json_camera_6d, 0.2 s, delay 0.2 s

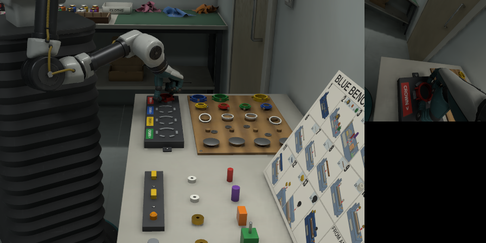R -54 -73 1524, -3 92 40, 59 -31 74, 30, tips 16 16 107, 16 78 107, 6 45 64, -10 42 58, -22 41 52. Base. Camera 551, 2 -92 -39
{"arm": {"position": [-0.054, -0.073, 1.524], "rotation": [-0.807, -0.256, 0.533, 0.590, -0.310, 0.745], "gripper": 0.030, "thumb": [0.016, 0.016, 0.107], "index": [0.016, 0.078, 0.107], "middle": [0.006, 0.045, 0.064], "ring": [-0.010, 0.042, 0.058], "little": [-0.022, 0.041, 0.052]}, "base": [0.000, 0.000, 0.000]}

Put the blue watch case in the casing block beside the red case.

{"arm": {"position": [-0.030, -0.097, 1.524], "rotation": [-0.801, -0.260, 0.539, 0.598, -0.309, 0.739], "gripper": 0.030, "thumb": [0.016, 0.016, 0.107], "index": [0.017, 0.078, 0.107], "middle": [0.006, 0.044, 0.069], "ring": [-0.010, 0.042, 0.061], "little": [-0.022, 0.040, 0.056]}, "base": [0.000, 0.000, 0.000]}
